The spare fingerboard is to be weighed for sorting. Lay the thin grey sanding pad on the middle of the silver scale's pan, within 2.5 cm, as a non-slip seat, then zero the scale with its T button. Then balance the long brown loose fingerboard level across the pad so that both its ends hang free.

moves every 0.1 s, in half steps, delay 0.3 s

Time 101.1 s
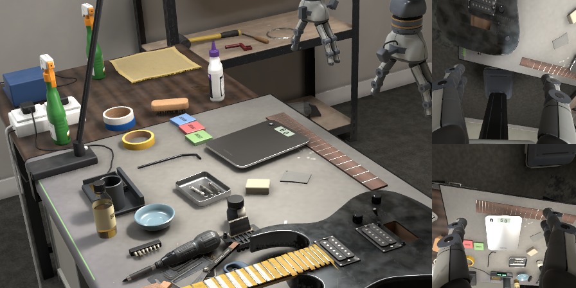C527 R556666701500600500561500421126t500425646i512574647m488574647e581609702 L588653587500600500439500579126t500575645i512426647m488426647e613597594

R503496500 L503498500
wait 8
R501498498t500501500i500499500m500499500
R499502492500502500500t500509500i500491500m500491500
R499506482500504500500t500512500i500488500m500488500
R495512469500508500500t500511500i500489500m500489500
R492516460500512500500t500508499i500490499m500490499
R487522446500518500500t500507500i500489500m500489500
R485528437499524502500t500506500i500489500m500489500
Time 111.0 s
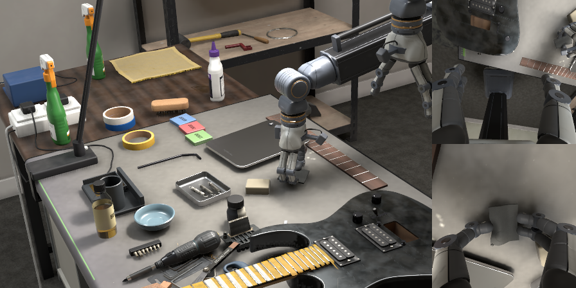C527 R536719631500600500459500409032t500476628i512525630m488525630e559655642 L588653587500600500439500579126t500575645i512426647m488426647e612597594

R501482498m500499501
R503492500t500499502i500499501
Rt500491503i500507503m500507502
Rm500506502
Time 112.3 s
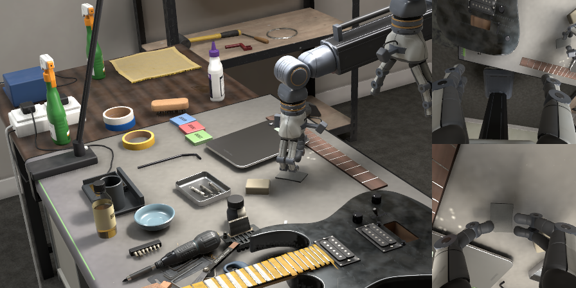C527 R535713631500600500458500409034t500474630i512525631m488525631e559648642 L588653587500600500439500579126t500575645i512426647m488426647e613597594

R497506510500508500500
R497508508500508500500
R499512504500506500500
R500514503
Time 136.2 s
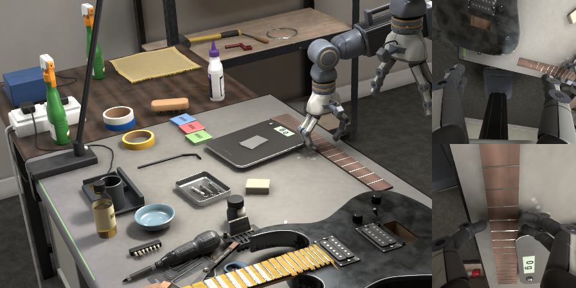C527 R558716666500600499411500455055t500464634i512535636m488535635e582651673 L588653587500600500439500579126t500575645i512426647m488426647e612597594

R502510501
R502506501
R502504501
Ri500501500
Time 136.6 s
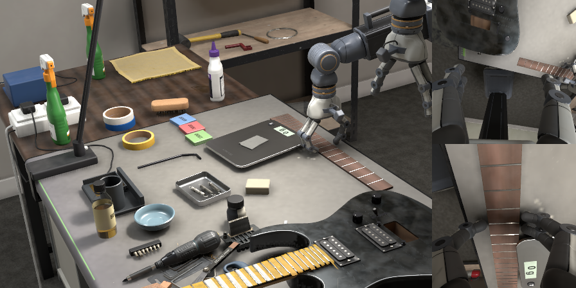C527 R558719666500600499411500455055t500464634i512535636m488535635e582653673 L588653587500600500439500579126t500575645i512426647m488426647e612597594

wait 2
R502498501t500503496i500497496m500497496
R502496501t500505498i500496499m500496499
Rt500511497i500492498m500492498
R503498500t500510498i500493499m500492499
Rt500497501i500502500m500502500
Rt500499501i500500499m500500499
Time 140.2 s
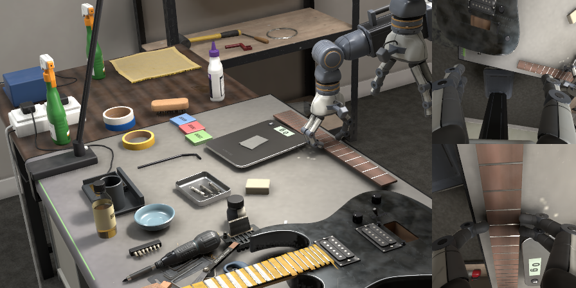C527 R561716668500600499411500455046t500468630i512530631m488531631e585650674 L588653587500600500439500579126t500575645i512426647m488426647e612597594

R440470508496494505500
R423484510497494508500
R417492511497494508500
R417494511495494506500
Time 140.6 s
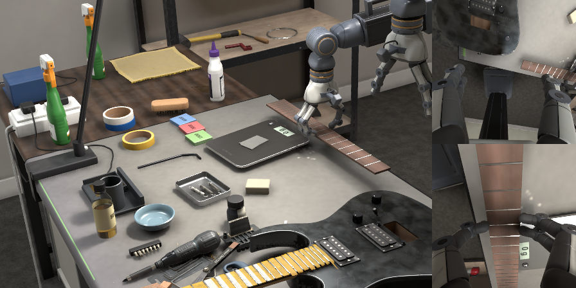C527 R555708668498600499411498454046t500468630i512530631m488531631e582645675 L588653587500600500439500579126t500575645i512426647m488426647e612597594

R419494512494494508500
R419494512496494509500
R420494511497494508500
R423494510497494508500
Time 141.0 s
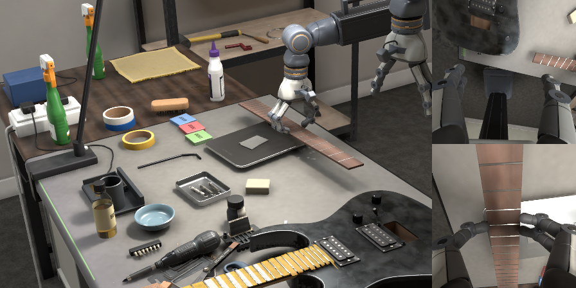C527 R534707671493600495414491450046t500468630i512530631m488531631e564644679 L588653587500600500439500579126t500575645i512426647m488426647e613597594

R432502507497494508500
R448512506498496506500
R469520505
R489522502
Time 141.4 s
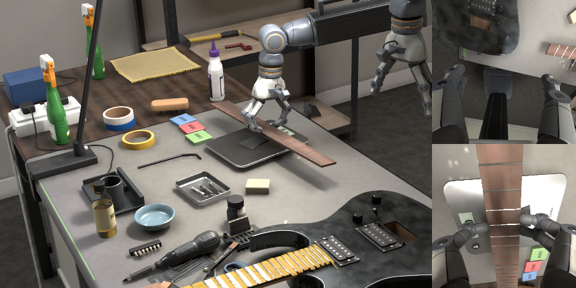C527 R519707673489599492417486447046t500468630i512530631m488531631e553644681 L588653587500600500439500579126t500575645i512426647m488426647e613597594

R500518500
R504510501
R503502500499500502500
hold
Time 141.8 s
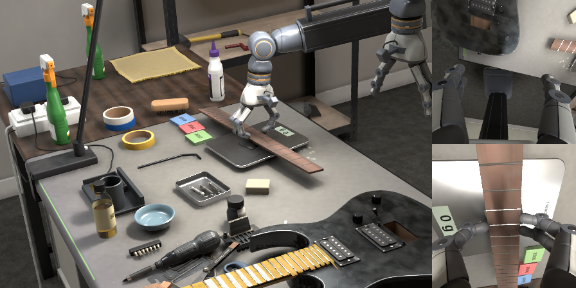C527 R513712673487599492417485446046t500468630i512530631m488531631e546648682 L588653587500600500439500579126t500575645i512426647m488426647e613597594

hold
R502494501t500509497i500492497m500493499
R502492501t500503499i500497499m500498500
Rt500499501i500501500m500501500
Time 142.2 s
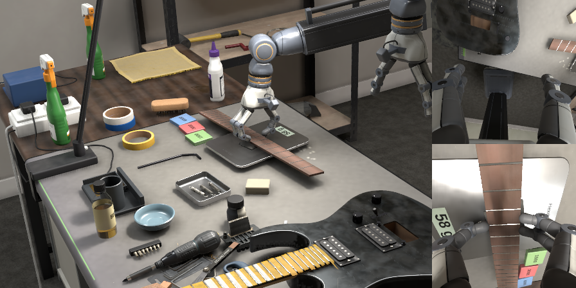C527 R513713673487599491418484446046t500468630i512530631m488531631e546650682 L588653587500600500439500579126t500575645i512426647m488426647e613597594

R503492500t500498503i500502501m500502501
Rt500496505i500504503m500504503
Rt500497503i500505505m500505505
Rt500498502
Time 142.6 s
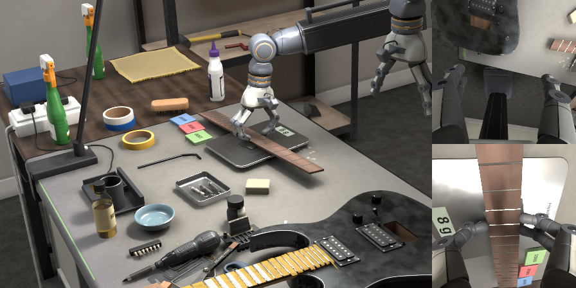C527 R513713673487599491418484446047t500467631i512531631m488531631e546649682 L588653587500600500439500579126t500575645i512426647m488426647e613597594

Rt500499500
hold
Rt500499500
R503486500
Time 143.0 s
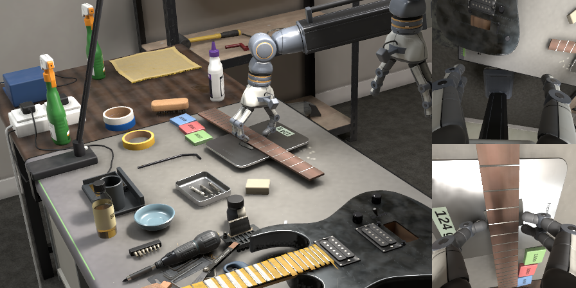C527 R513712673487599491418484446055t500464635i512536635m488536636e546649682 L588653587500600500439500579126t500575645i512426647m488426647e612597594

R504472501t500498502i500504505m500503504
R508452503t500491510i500510511m500510510
R513438509t500486510i500510509m500510509
R525424516i500507506m500507506
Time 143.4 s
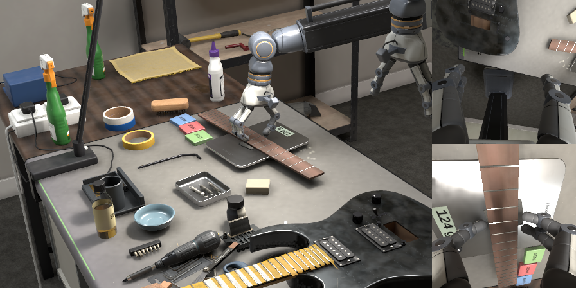C527 R513710673487599491418484446057t500463635i512537636m488537637e546647682 L588653587500600500439500579126t500575645i512426647m488426647e612597594

R539420524i500506502m500506502
R546428529m500504501
R544440528
R535456523
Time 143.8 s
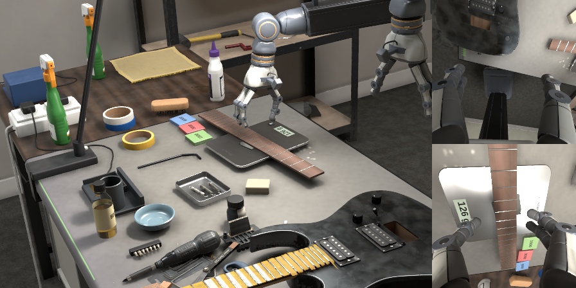C527 R517698676487599491418484446080t500450645i512547646m488547646e549638684 L588653587500600500439500579126t500575645i512426647m488426647e613597594

R524470515
R512486507
Rt500499500
R502496501
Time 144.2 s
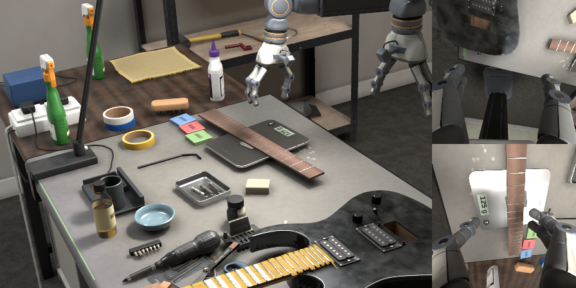C527 R525686681487599491418484446084t500449645i512550646m488550646e559627690 L588653587500600500439500579126t500575645i512426647m488426647e612597594

hold
hold
hold
hold
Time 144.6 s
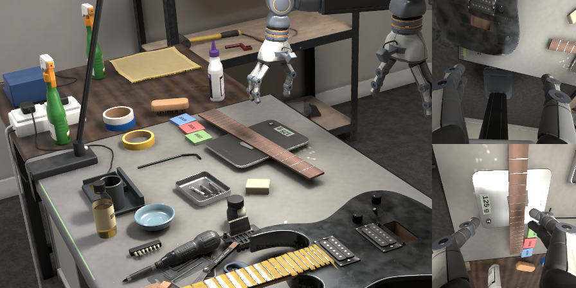C527 R525686682487599491418484446085t500448645i512550646m488550646e559626690 L588653587500600500439500579126t500575645i512426647m488426647e612597594

hold
hold
hold
hold
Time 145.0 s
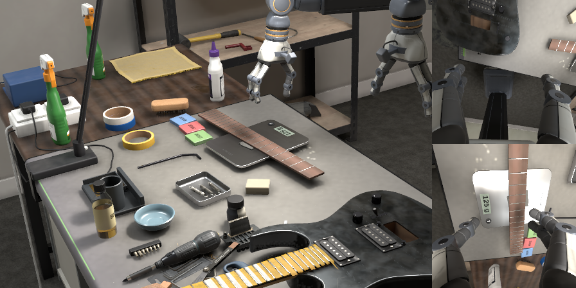C527 R525686682487599491418484446085t500448645i512550646m488550646e559626690 L588653587500600500439500579126t500575645i512426647m488426647e612597594

done
